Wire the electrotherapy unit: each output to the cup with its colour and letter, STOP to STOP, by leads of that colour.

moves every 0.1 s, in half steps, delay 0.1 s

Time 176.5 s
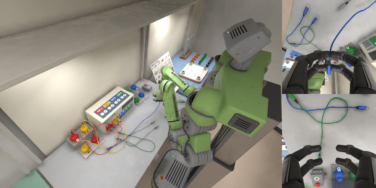C543 R555722486500600500440500420033t519475631i518524630m482524630r482476630e609674433 L543699448496588548400500492000t519508630i518496631m482490629r482511629e560686356

B499491500
B499490500
B499490500
B499490500
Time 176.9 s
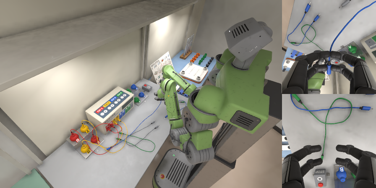C543 R558722489500600500440500420033t519475631i518524630m482524630r482476630e612674436 L546699451496588548400500492000t519508630i518496631m482490629r482511629e563686359

B499490500
B498490500
B498491500
B499493500
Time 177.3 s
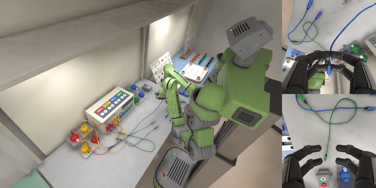C543 R561722492500600500440500420033t519475631i518524630m482524630r482476630e616674440 L549699455496588548400500492000t519508630i518496631m482490629r482511629e567686363

B500494500
B500495500
hold
B499499500
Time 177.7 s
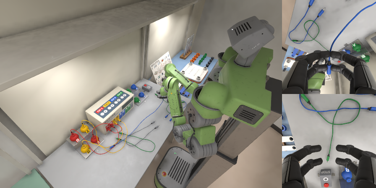C543 R563722494500600500440500420033t519475631i518524630m482524630r482476630e617674442 L551699457496588547400500492000t519508630i518496631m482490629r482511629e568686364

hold
hold
hold
hold
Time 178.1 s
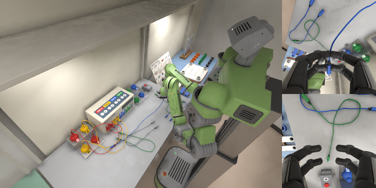C543 R563722494500600500440500420033t519475631i518524630m482524630r482476630e617674442 L551699456496588548400500492000t519508630i518496631m482490629r482511629e568686364

hold
hold
hold
hold
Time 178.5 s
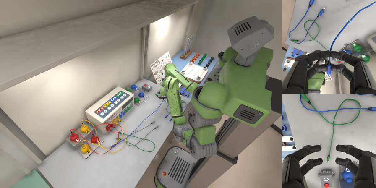C543 R563722494500600500440500420033t519475631i518524630m482524630r482476630e617674442 L551699457496588547400500492000t519508630i518496631m482490629r482511629e568686364

hold
hold
hold
hold
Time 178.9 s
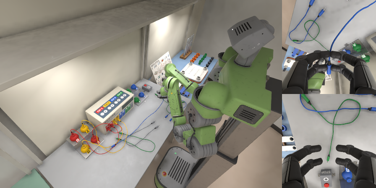C543 R563722494500600500440500420033t519475631i518524630m482524630r482476630e617674442 L551699457496588548400500492000t519508630i518496631m482490629r482511629e568686364

hold
hold
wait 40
L502482498502500500500
L500462500506498501500
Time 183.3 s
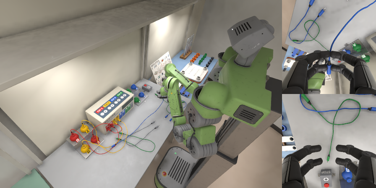C543 R563722494500600500440500420033t519475631i518524630m482524630r482476630e617674442 L551698457496588548400500492000t519508630i518496631m482490629r482511629e568686365

L500442500512498503500
L500424500516496502500
L500408502520496502500
L498398504525496503500
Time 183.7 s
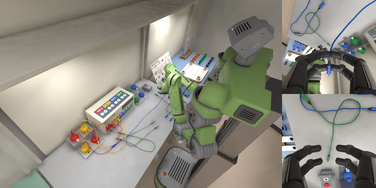C543 R563722494500600500440500420033t519475631i518524630m482524630r482476630e617674442 L551682458494581558401500489000t519508630i518496631m482490629r482511629e568682366

L498392504527494503500
L498390502527494503500
L498390502525494503500
L496390500525494503500
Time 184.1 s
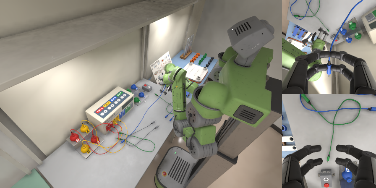C543 R563722494500600500440500420033t519475631i518524630m482524630r482476630e617674442 L550661459490571570401500486000t519508630i518496631m482490629r482511629e567679368

L494392501525496505500e492474531
L490392499527496505500e488474536
L487392495527494505500e485474542
L485392494527494505500e485472542
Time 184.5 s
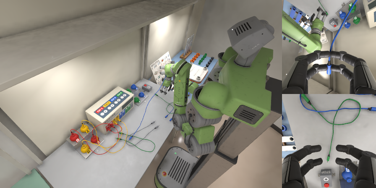C543 R563722494500600500440500420033t519475631i518524630m482524630r482476630e617675442 L548637460485556581402500482000t519508630i518496631m482490629r482511629e566672375

L485392494527496505500e483466542
L483392494525496505500m500528478e479464547
L483394492525494507500e479460547
L483396492525494507500e481460541
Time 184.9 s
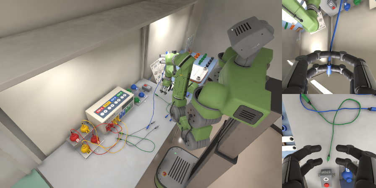C543 R563722494500600500440500420033t519475631i518524630m482524630r482476630e617675442 L543611459479537591402499478000t519508630i518496631m482490629r482511629e561663387

L485406494523496505500
L489422493519496504500
L493440493514498502500e487474526
L495458495510498501500e487482526
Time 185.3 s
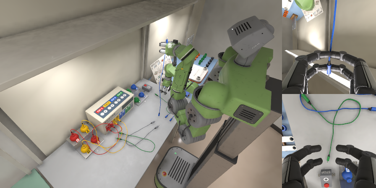C543 R563722494500600500440500420033t519475631i518524630m482524630r482476630e617675442 L540593458476524594403500475000t519508630i518496631m482490629r482511629e558655393

L498476496e492490517
hold
hold
hold
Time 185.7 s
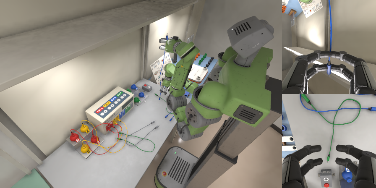C543 R563722494500600500440500420033t519475631i518524630m482524630r482476630e617675442 L540591458476522594403500475000t519508630i518496631m482490629r482511629e557653395

hold
hold
hold
hold
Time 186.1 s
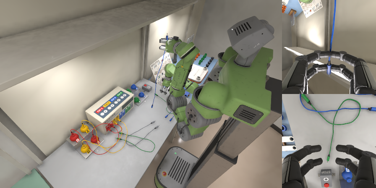C543 R563722494500600500440500420033t519475631i518524630m482524630r482476630e617675442 L540591458476522594403500475000t519508630i518496631m482490629r482511629e557653395

hold
hold
hold
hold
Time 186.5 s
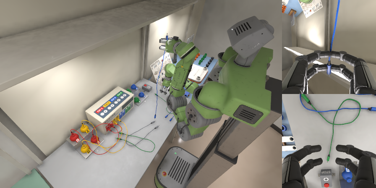C543 R563722494500600500440500420033t519475631i518524630m482524630r482476630e617675442 L540591458476522594403500475000t519508630i518496631m482490629r482511629e557653395

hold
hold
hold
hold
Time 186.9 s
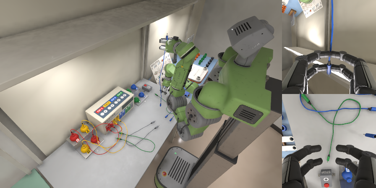C543 R563722494500600500440500420033t519475631i518524630m482524630r482476630e617675442 L540591458476522594403500475000t519508630i518496631m482490629r482511629e557653395

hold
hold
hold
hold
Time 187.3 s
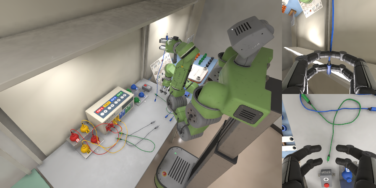C543 R563722494500600500440500420033t519475631i518524630m482524630r482476630e617675442 L540591458476522594403500475000t519508630i518496631m482490629r482511629e557653395

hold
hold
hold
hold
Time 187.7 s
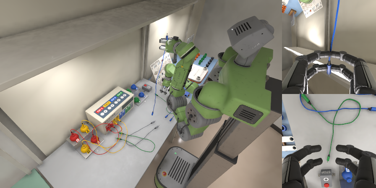C543 R563722494500600500440500420033t519475631i518524630m482524630r482476630e617675442 L540591458476522594403500475000t519508630i518496631m482490629r482511629e557653395

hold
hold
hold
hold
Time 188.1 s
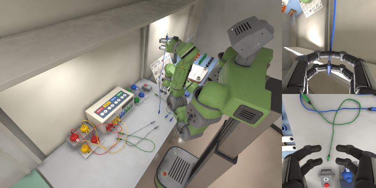C543 R563722494500600500440500420033t519475631i518524630m482524630r482476630e617675442 L540591458476522594403500475000t519508630i518496631m482490629r482511629e557653395

L500502496
L500518496498500500500
L499538492496500500500
L496560484492500499500
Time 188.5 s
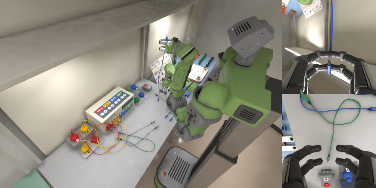C543 R563722494500600500440500420033t519475631i518524630m482524630r482476630e617675442 L540593458476523594403500475000t519508630i518496631m482490629r482511629e557655395

L489578477487498495500
L479592460481496494500
L469600445477492493500
L462598434475490491500
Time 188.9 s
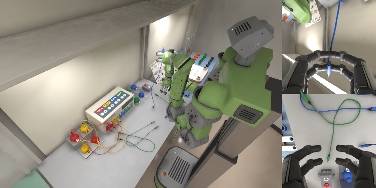C543 R563722494500600500440500420033t519475631i518524630m482524630r482476630e617674442 L536612452474534591404500473000t519508630i518496631m482490629r482511629e557665386

L457594426475488491500
L457590422475486491500e510528426
L457588422473486491500e516524434
L455590425471484491500e523518439
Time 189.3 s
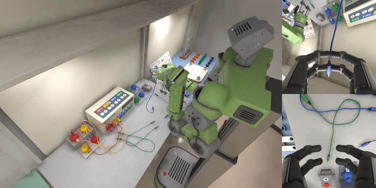C543 R563722494500600500440500420033t519475631i518524630m482524630r482476630e617675442 L526635434469553579407501463000t519508630i518496631m482490629r482511629e560675365

L455590425471482491500e530516444
L459590426471478491500e533516454
L461592426469474492500e534514462
L461594428467472490500e536510466
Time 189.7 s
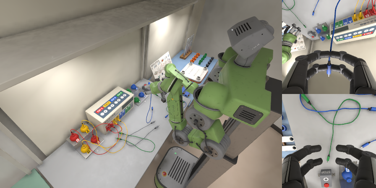C543 R563722494500600500440500420033t519475631i518524630m482524630r482476630e617675442 L516655417462570560414498449000t519508630i518496631m482490629r482511629e567679355

L461594428467472492500e535506468
L462594430467472492500e531508472
L462598430465472492500
L463602440465472492500
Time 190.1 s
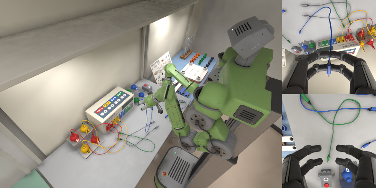C543 R563722494500600500440500420033t519475631i518524630m482524630r482476630e617675442 L509674403458583537424490436000t519508630i518496631m482490629r482511629e572681349

L462608452463472492500e504520496
L467616472461474492500
L469622490459474493500
L471622511459476493500
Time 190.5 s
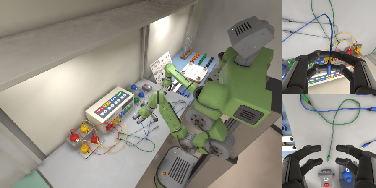C543 R563722494500600500440500420033t519475631i518524630m482524630r482476630e617675442 L501698394460592504437476427000t519508630i518496631m482490629r482511629e573685349

L473618529459478495500
L470612550463482494500
L464600569469484496500
L455580584477488497500
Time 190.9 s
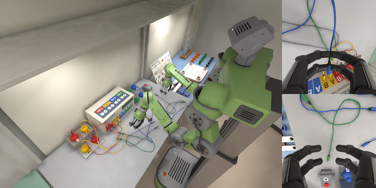C543 R563722494500600500440500420033t519475631i518524630m482524630r482476630e617675442 L494724400467590472446457427000t519508630i518496631m482490629r482511629e564689358

L450560590484492498500
L449536578492496499500
L453518560498498500500
L464508538
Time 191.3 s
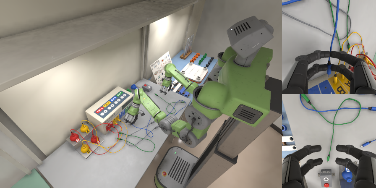C543 R563722494500600500440500420033t519475631i518524630m482524630r482476630e617675442 L482736417472586458450450430000t519508630i518496631m482490629r482511629e547685382

Re498498502 L475502525e479498525
L484498516
L491498509
L496498504
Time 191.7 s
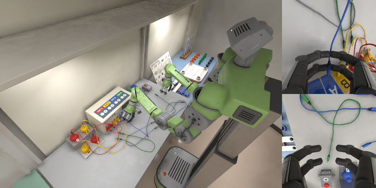C543 R563722494500600500440500420033t519475631i518524630m482524630r482476630e617674441 L478737420472587459450450429000t519508630i518496631m482490629r482511629e544684385

hold
hold
hold
hold
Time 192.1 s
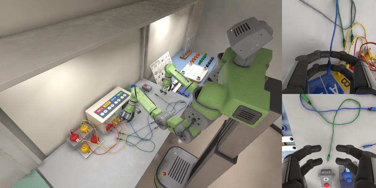C543 R563722494500600500440500420033t519475631i518524630m482524630r482476630e617674442 L478737421471587459450450429000t519508630i518496631m482490629r482511629e544684386

hold
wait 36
L493498505
L485498510500500502500
L483498512
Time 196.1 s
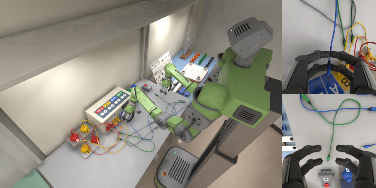C543 R563722494500600500440500420033t519475631i518524630m482524630r482476630e617674442 L477737422471587459450450429000t519508630i518496631m482490629r482511629e542683387

L485498510
L485498510
L483498510
L485498510
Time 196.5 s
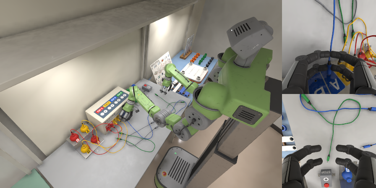C543 R563722494500600500440500420033t519475631i518524630m482524630r482476630e617674442 L474737424471586459450450429000t519508630i518496631m482490629r482511629e540682390

L487498510
hold
hold
L498498500
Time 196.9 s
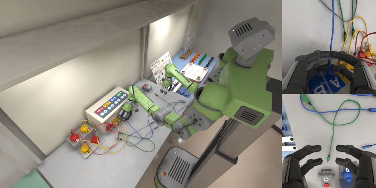C543 R563721494500600500440500420033t519475631i518524630m482524630r482476630e617674442 L473737425470586459450450429000t519508630i518496631m482491629r482511629e539681390

L504498496
hold
hold
hold
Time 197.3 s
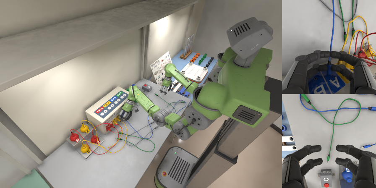C543 R563722494500600500440500420033t519475631i518524630m482524630r482476630e617674442 L473737425470586460450450429000t519508630i518496631m482491629r482511629e540682389

R488502479500502500500 L500498500t500480485m500527479r500473480
R471508461500506500500 L498498500t500488490i500520483m500519487r500481487
R455512445500524500500 Lt500504498i500498495m500501497r500498497
R446514434500546500500 L500498500t500515500i500482499m500487501r500512501
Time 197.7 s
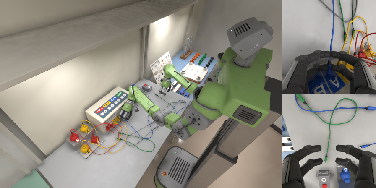C543 R560723490500600500438500421033t519475631i518524630m482524630r482476630e617674441 L473737425470586459450450429000t519508630i518496631m482491629r482511629e540682390

R442516432500562500500 Lt500517502i500478500m500484502r500514502
R442514432500572502500 L504494500i500479502m500483502r500515502
R442514436500576502500 L514480502t500505501i500490501m500492501r500507501
R444514438500578502500 L525462503i500498500m500498500r500502500
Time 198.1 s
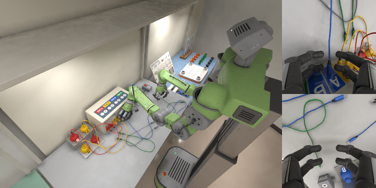C543 R546727475501600500408501460033t519475631i518524630m482524630r482476630e613672438 L474736425471587459450450429033t519525632i518476630m482475631r482525630e541681390

R445518440500580502500 L534452494504502496500t500499499r500499500
R445522442500578502500 L538448479509504491500
R448530448500570502500 L536454460514502482500m500501500
R455534455500558502500 L531460440519500476500
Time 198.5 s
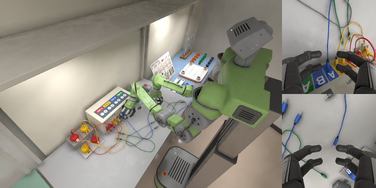C543 R535730464501600501401501510033t519475631i518524630m482524630r482476630e608670438 L480727424472589463448454428033t519525631i518475630m482475631r482525630e544681386

R470534471498536502500 L527468416529500470500
R488530485498516502500 L524474399537500468500
R497522494e498510500 L524482395537496474500e534480411
R502514498 L523490403534494482500
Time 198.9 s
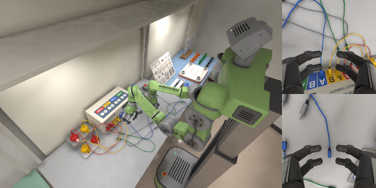C543 R528739457501600500408501539033t519475631i518524630m482524630r482476630e602671437 L487720405493599487440485421033t519525631i518475630m482475631r482525630e551678365

R502506500500500502500 L518504431521496490500
L510516463507498495500
Re498544502 L504512481
L503508490
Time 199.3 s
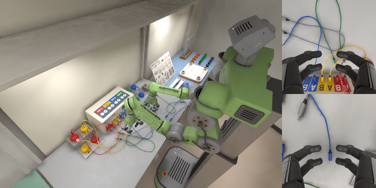C543 R528740457500600500408500539033t519475631i518524630m482524630r482476630e603672437 L490721393499600500442500419033t519525631i518475630m482475631r482525630e556679358

Re498544502
Re498544502
hold
R502498500e496544500
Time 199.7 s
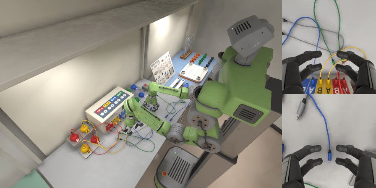C543 R528740457500600500408500539033t519475631i518524630m482524630r482476630e603672437 L490722392499600500442500419033t519525631i518475630m482475631r482525630e556679358

Re496544502
Re496544502
R500498502
L502498502
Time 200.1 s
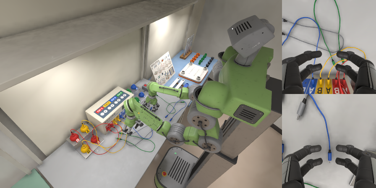C543 R528740457500600500408500539033t519475631i518524630m482524630r482476630e603672437 L490722392499600500442499419033t519525631i518475630m482475631r482525630e556679358

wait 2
R502500500
hold
R502510502t500505499i500495500m500495500r500505500
R502530504
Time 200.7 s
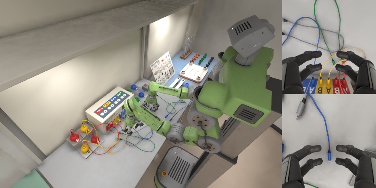C543 R528740457500600500408500539033t519475631i518524630m482524630r482476630e602672437 L490722392499600500442499419033t519525631i518475630m482475631r482525630e556679358

R502540504t500505500
R502536502t500503500i500495500m500495500r500505500 L502500500
R502522500i500496500m500495500r500505500
Rt500502500i500496500r500505500
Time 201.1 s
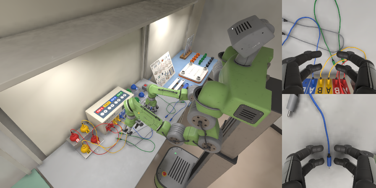C543 R528748458500600500408500539021t519481630i518518630m482518630r482481630e602675438 L490722392499600500442499419033t519525631i518475630m482475631r482525630e556679358

Rt500503501i500496501m500496501r500504501
Rt500503501i500496501m500496501r500504501
Rt500503500i500496500m500496500r500504500
Rt500504500i500495500m500495500r500505500
